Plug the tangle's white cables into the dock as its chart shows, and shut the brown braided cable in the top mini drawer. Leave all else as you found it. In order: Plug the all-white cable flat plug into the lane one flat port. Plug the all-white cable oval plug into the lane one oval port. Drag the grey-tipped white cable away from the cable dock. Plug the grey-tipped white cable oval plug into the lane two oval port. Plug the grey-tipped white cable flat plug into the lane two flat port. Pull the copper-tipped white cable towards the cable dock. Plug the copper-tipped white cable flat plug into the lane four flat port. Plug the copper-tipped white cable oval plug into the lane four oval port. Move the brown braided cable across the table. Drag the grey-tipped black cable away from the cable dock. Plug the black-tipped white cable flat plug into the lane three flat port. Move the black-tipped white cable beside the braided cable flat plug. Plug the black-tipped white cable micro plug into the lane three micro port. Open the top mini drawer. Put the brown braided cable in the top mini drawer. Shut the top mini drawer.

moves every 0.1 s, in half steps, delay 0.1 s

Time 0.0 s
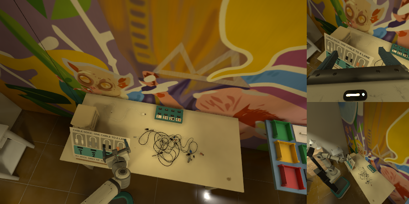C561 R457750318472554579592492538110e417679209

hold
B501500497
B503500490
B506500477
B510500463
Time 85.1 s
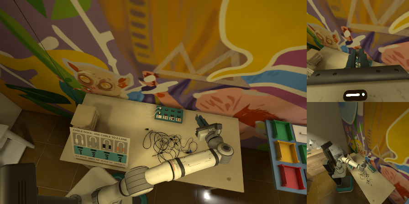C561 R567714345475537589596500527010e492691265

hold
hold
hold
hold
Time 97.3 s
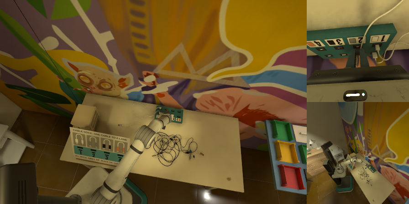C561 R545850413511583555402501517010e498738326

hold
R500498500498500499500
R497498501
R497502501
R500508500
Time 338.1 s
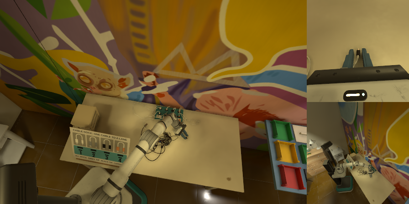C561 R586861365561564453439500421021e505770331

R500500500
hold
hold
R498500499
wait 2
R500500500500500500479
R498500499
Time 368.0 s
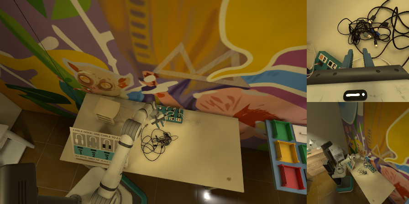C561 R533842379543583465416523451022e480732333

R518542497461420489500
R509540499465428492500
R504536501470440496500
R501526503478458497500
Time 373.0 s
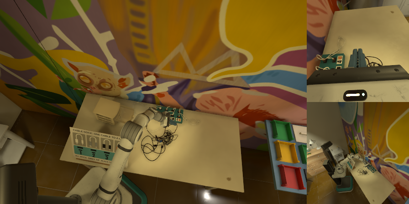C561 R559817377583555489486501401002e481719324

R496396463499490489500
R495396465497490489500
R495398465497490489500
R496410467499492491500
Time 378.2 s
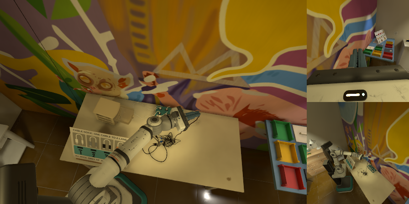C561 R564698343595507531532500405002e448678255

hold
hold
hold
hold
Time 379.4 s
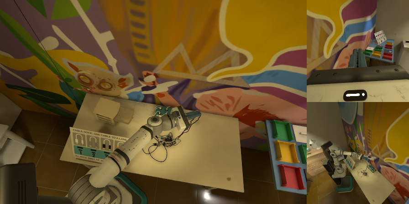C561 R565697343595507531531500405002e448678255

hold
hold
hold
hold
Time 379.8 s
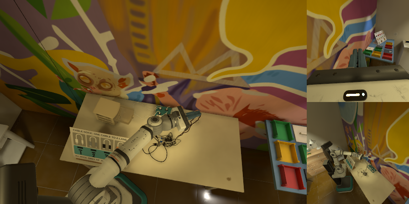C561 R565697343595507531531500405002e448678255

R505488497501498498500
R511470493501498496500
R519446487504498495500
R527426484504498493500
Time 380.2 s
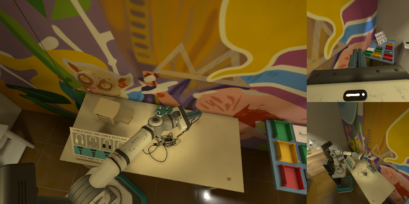C561 R566694342594506532532500405002e448678255

R531416483503496491500
R529418482503496491500
R522438486503498492500
R513460492502498494500
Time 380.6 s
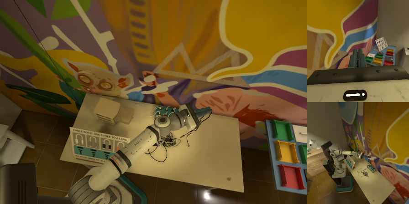C561 R572678338594499535535500406002e448678255

R508480496
R503492499501500498500
hold
hold
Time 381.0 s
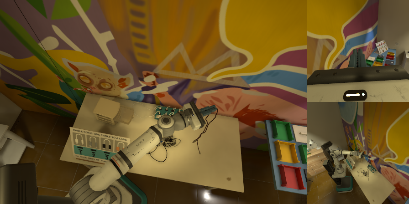C561 R574672337593497535535500406002e449678255

hold
hold
hold
hold
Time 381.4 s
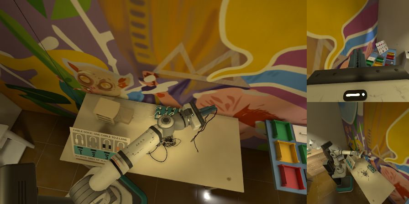C561 R574672337593496535535500406002e449678255

hold
hold
hold
hold
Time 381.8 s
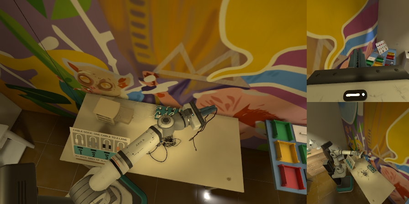C561 R574672337593496535535500406002e449678255

hold
hold
hold
hold
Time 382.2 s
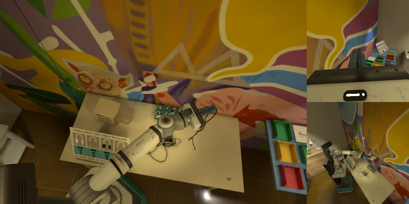C561 R574672337593496535535500406002e449678255

hold
hold
hold
hold
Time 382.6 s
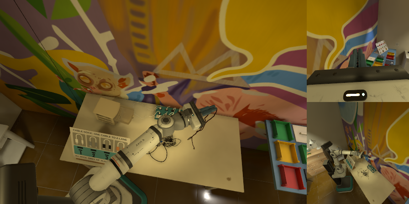C561 R574672337593496535535500406002e449678255

hold
hold
hold
hold
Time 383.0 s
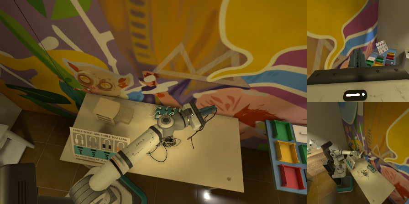C561 R574672337593496535535500406002e449678255

hold
hold
hold
hold
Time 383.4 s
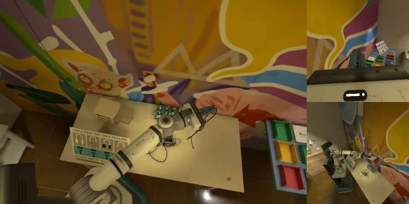C561 R574672337593496535535500406002e449678255

hold
hold
hold
hold
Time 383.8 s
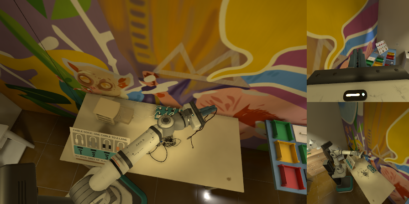C561 R574672337593496535535500406002e449678255

hold
hold
hold
hold
hold
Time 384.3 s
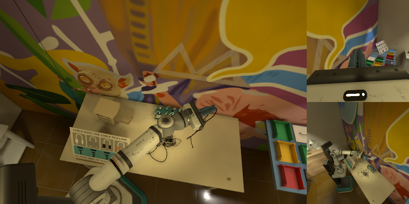C561 R574672337593496535535500406002e449678255

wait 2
R507504498500502500500
R518508497
R534514499499504502500
R547518499499506504500
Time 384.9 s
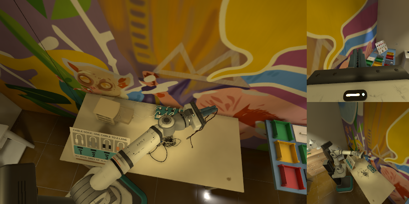C561 R576673337594497535535500406002e450678256

R560524497501510504500
R573530497501512504500
R588536496499512504500
R601542496498514506500
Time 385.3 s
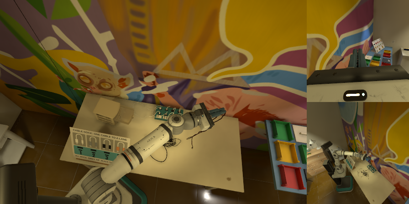C561 R588678337596500528528501404001e459680262

R614548494500516506500
R624552495500516506500
R626554494499518508500
R623552492497518508500
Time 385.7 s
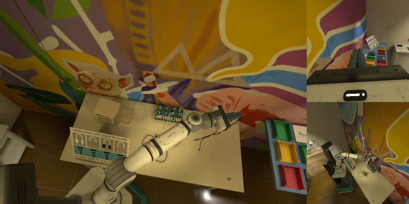C561 R613689336598505518518501402001e477686273

R615554490497516508500
R608560487499516508500
R597566482499514508500
R587572479499512508500
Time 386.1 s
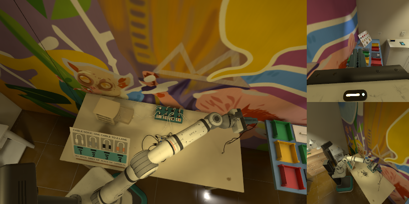C561 R638702334599512505505501400001e500701284

R575578470501512509500
R566584467501512511500
R555590461500510513500
R543598460500510513500
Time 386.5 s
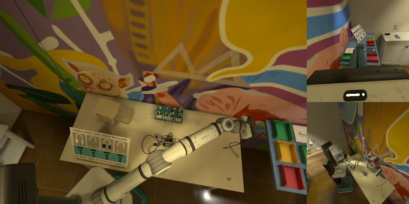C561 R655719328598520496496501400001e515717288

R527602456503510511500
R514604458503512511500
R498604461502514513500
R484604465504514512500
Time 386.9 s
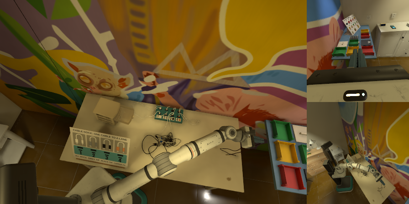C561 R662741319595529488488501401001e522725287

R470600469505516510500
R456598473505518510500
R444598479505520510500
R432598482505524510500
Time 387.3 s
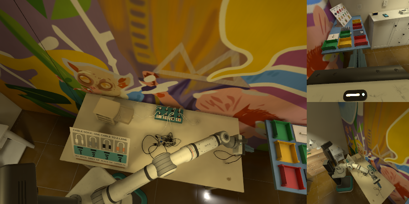C561 R657764312590537479476503403001e521723286

R423596485505524510500
R414598486505526510500
R404606485507528511500
R395614486507530511500
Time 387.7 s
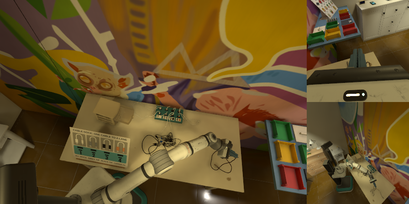C561 R641785309583544465459504409001e517720289

R386614487507532511500
R381612490507532511500
R376608492507532511500
R372606493508532513500
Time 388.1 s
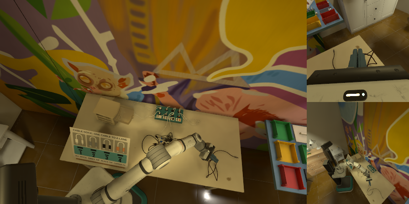C561 R617809306570552451440506420001e514721295

R371604495508532513500
R370602497507532511500
R368602498507532511500
R372598497508532513500
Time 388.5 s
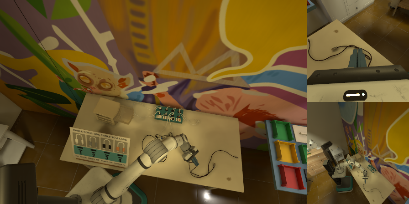C561 R589832304553559440423504436001e511725303

R389590497507528511500
R411580500506522508500
R439568501504514508500
R462554500503510505500
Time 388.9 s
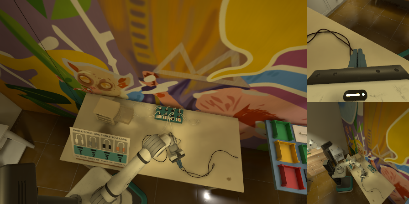C561 R565851303537565434412502453001e510732311

R481536500
R493520502
R499508502
hold
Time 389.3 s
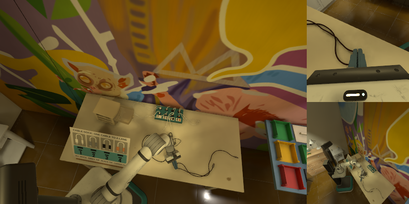C561 R560860303532566433410500457001e511737314

hold
hold
R501500498502500501513
hold
R498500499500500500500
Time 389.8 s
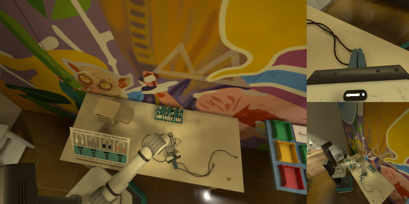C561 R560860303532567433410500457001e511737314

hold
hold
hold
hold
hold
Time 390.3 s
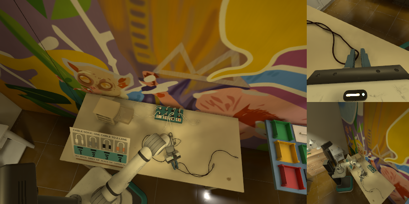C561 R560860303532567433410500457014e511737314

R502492501500494500500
R506482500498486499500
R513474498499474497500
R523470495499464497500
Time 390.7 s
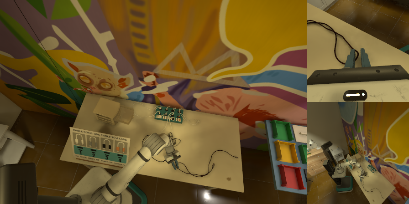C561 R561858303537566435413500450014e510736314

R537470489497456497500
R549474487497450497500
R551488485497450497500
R549502485497454497500
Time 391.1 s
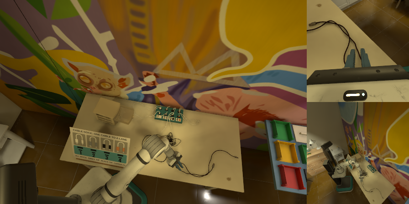C561 R570852301558564450435501424014e510728309

R544512489497460497500
R534514492499468497500
R520512496499478497500
R511510497499486497500
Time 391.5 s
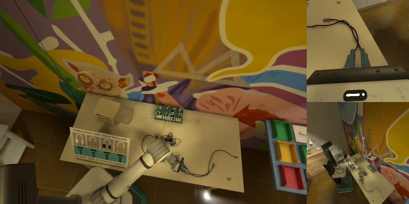C561 R578855299571562467458500409014e515728303

hold
R503502499500498500500
hold
hold
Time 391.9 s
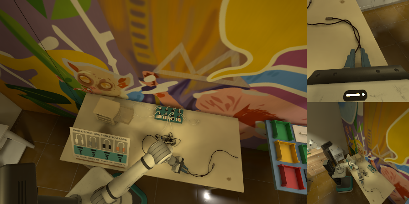C561 R580856299573561470462500408014e516730302

R501500496500496500500
R505502491500492500500
R511506487500484500500
R512510483500480500500
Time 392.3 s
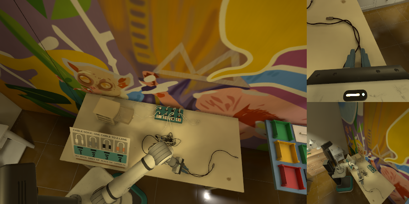C561 R580856298574561473466500406014e517730301

R512512483500480500500
R509514486502482501500
R505514491
R503510497500496500500
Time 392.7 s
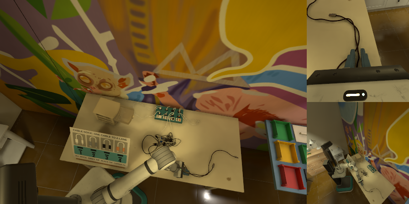C561 R583859294577562484479500402014e521731295

R502506501
hold
hold
hold
R500502500
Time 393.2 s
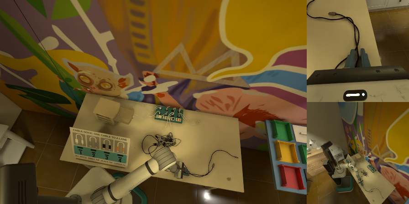C561 R583860294577562484480500402014e523732295

R500506500
R500508500
R500510500
R498510499
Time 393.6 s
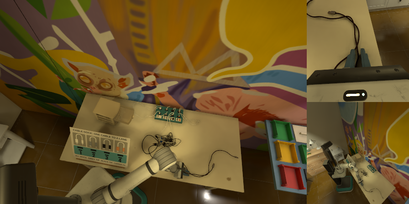C561 R583862294577562484480500402014e523733295

R500500500
hold
hold
hold
hold
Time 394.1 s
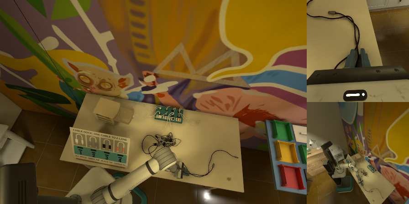C561 R583862294577562484480500402014e523734295

hold
R498500499500500500486
hold
hold
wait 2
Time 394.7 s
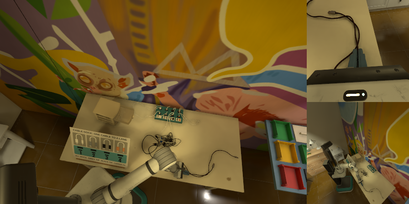C561 R583862294577562484480500402002e523734295

hold
R501488498500502500500
R499472497500506500500
R494448500499510497500
R487428502499514497500
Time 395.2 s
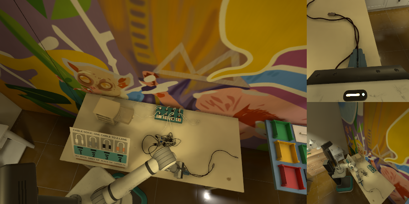C561 R583859294577562483478500402002e522731295

R478408503499520496500
R468396506497522495500
R459392509497522495500
R452396511497524497500
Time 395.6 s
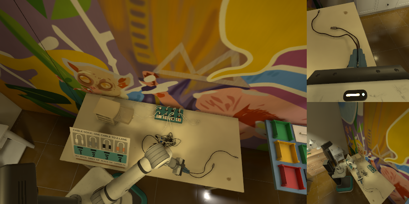C561 R578840295576559473466500406002e510716295

R443410513499526497500
R437428513499530497500
R425458511500534500500
R415490509503538503500
